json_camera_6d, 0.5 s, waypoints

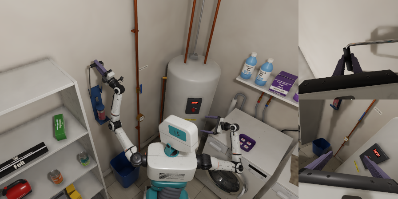R 487 215 1679, -71 -2 70, 39 -85 36, 128. L -382 -260 1351, -66 -74 8, -37 42 83, 24. Camera 2290, 2 -76 -64
{"right": {"position": [0.487, 0.215, 1.679], "rotation": [-0.585, -0.532, -0.612, 0.388, -0.846, 0.365], "gripper": 0.128}, "left": {"position": [-0.382, -0.260, 1.351], "rotation": [0.650, -0.524, 0.550, -0.368, 0.417, 0.831], "gripper": 0.024}}

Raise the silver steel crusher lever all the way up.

{"right": {"position": [0.487, 0.215, 1.679], "rotation": [-0.585, -0.532, -0.613, 0.388, -0.847, 0.365], "gripper": 0.128}, "left": {"position": [-0.432, -0.303, 1.382], "rotation": [0.639, -0.518, 0.569, -0.228, 0.578, 0.783], "gripper": 0.000}}
